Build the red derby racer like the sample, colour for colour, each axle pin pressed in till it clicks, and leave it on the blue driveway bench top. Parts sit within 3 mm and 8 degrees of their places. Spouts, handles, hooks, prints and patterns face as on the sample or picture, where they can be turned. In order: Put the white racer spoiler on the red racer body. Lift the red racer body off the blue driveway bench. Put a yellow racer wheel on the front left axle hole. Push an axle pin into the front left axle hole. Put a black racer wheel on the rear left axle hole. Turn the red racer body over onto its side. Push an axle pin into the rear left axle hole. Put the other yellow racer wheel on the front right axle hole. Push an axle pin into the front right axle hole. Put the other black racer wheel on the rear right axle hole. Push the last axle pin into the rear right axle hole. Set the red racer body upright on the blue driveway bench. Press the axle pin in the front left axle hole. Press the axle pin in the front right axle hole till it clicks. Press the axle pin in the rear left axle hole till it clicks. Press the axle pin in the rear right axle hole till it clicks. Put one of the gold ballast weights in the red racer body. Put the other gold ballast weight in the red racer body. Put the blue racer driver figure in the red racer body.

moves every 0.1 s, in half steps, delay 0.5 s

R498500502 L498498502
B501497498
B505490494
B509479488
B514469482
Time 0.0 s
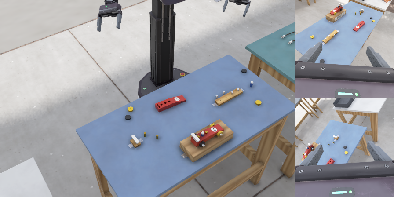C547 R439755604491553415411535531110e508682663 L613774665462545419410501543110e644769790

L489500492 B517460476
B520453471
B522447468
B524443467
B525441465
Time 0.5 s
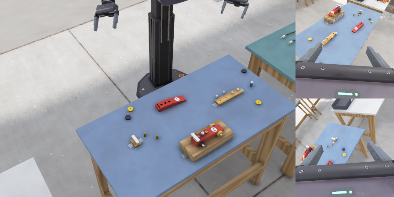C547 R430754601488552416412534534110e499682656 L605774656459545421411500546110e641769779

B525441464
B524443465
B522446468
B521451471
R502496508 B518458475
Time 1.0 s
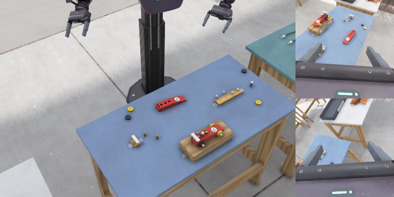C547 R390755589478553418417535544110e466682636 L571774622450545426418501557110e622769741

B515466479
B511475485
B507485491
hold
hold
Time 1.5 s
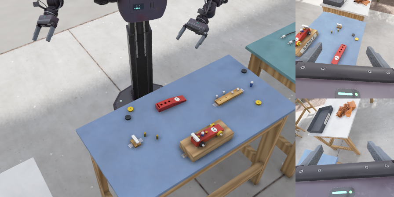C547 R350755583469553421423535554110e433682621 L534774593441546433425501566110e600769706

hold
hold
hold
L494498499
hold
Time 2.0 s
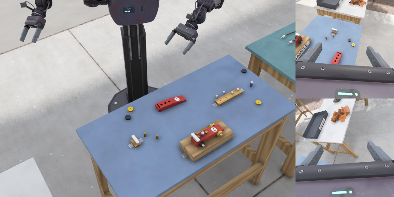C547 R340755583466553422425535556110e424682618 L525774587439546435427501568110e593770698

hold
hold
hold
E503500
E521500
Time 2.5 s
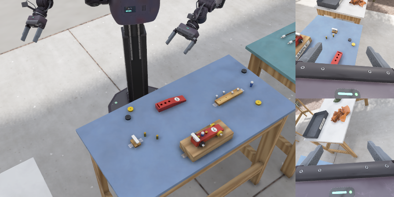C547 R340755583466553422425535556110e424682618 L525774587439546435427501569110e593769697

E551500
E584500
E608500
E616500
E605500
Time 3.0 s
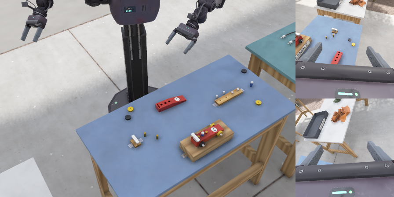C547 R341755583466553422425535556110e424682618 L525774587439545435427501568110e593769697

E577500
hold
hold
hold
hold
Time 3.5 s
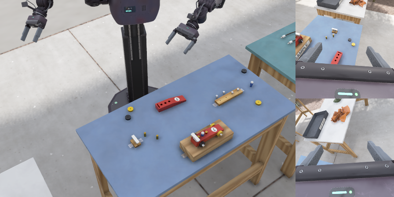C547 R341755583466553422425535556110e424682618 L525774587439545435427501568110e593769697

hold
hold
hold
hold
R498500503502500501500
R494502506505498503500
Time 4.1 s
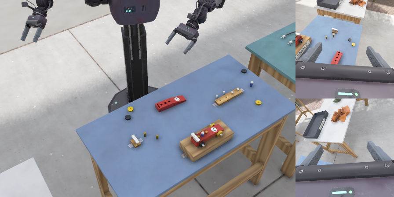C547 R341755583466553422425535556110e424682618 L525774587439545435427501568110e593769697

R489504505507496507500
R486506507511496509500
R482508512515494513500
R479510513519492515500e500522476
R476512515522492517500e500526471
R472512517525490519500e499526473
R468512519529486522500e500528471
R463512523534486525500e498534470
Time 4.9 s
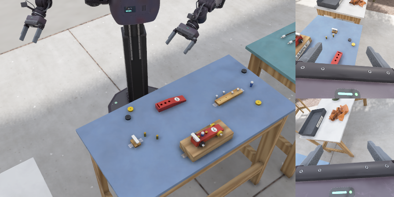C547 R338756584465556425421526556110e424683616 L525774587439545435427501568110e593769697

R462510525538484526500e500538468
R461508526543482526500e498542467
R457506529546480528500e498546467
R454502532549478528500e496550466
R453500534553476528500e493556467
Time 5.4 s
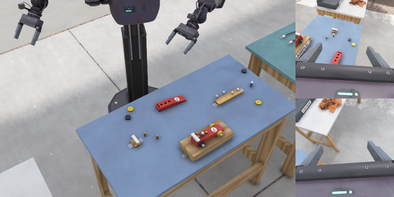C547 R331759588461566436413496550110e423691608 L525774587439545435427501568110e593769697

R452496533559474527500e495560468
R451490534563472528500e494566469
R452482533569470527500e493570471
R453476531573470525500e492574473
R455470528576470522500e490580476
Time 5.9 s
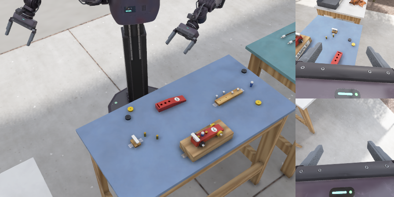C547 R319761595451578460413456521110e421704599 L525774587439545435427501568110e593769697

R458466523582470521500
R463460516586470519500
R467454507590472517500
R471450497595474513500
R477450487599478511500
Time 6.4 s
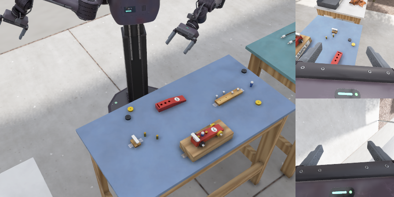C547 R306757604437578497429441461110e418723592 L525774587439545435427501569110e593769697

R483452474601480510500
R492456461605484508500
R500462450608488508500
R509470436611494507500
R516484426613500508500
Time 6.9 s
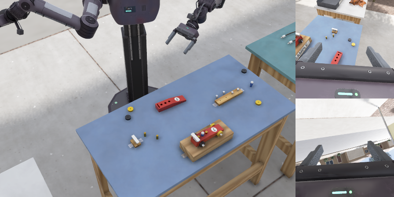C547 R296744605422551537454493412110e414747590 L525774587439545435427501568110e593769697

R525502416613504511500
R531520410612510513500
R538540407611516517500e474572557
R548558407610518523500e475570563
R559570409605518530500e469566571
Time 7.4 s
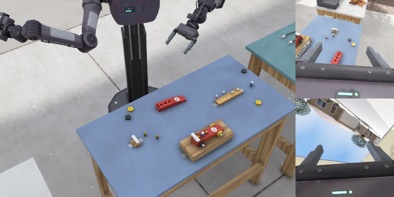C547 R297734590415494552461574445110e408773598 L525774587439545435427501568110e593769697

R575578406597512541500e464556575
R603574386587496554500e462542571
R635556364567474557500e464524550
R661534353545450552500e471504519
R682516347530432542500e480488491
